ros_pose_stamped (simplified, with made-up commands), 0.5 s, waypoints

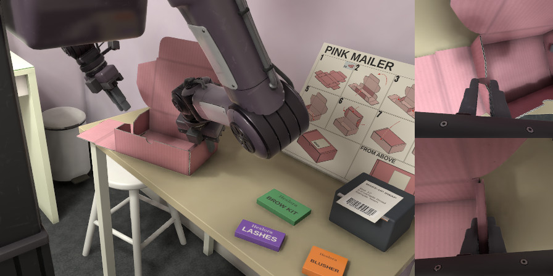R 409 71 38, 47 21 -86, 41 -91 0, 10. L 279 291 103, 44 -26 -86, 7 -94 32, 15. Base. Camera -184 -638 551, 57 68 -47, 78 -62 5
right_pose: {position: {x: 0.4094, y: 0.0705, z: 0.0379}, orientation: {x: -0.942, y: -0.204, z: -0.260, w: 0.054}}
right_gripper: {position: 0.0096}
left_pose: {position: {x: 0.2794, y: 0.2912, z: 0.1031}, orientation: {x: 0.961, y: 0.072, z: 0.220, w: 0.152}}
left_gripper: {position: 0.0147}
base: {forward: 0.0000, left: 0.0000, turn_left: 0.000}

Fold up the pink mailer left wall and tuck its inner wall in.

right_pose: {position: {x: 0.4083, y: 0.0703, z: 0.0333}, orientation: {x: -0.944, y: -0.205, z: -0.253, w: 0.054}}
right_gripper: {position: 0.0002}
left_pose: {position: {x: 0.2350, y: 0.4013, z: 0.0830}, orientation: {x: 0.984, y: 0.132, z: 0.095, w: 0.069}}
left_gripper: {position: 0.0681}
